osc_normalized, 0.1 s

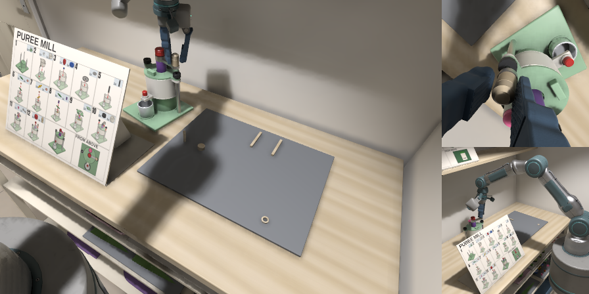R 672 190 208, 11 8 -99, -56 83 0, 24. Base. Camera 113 -322 546, 64 36 -68, 54 -84 6

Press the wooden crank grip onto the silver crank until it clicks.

[0.000, 0.000, 0.000, 0.000, 0.000, 0.000, 0.20, 0.000, 0.000, 0.000]
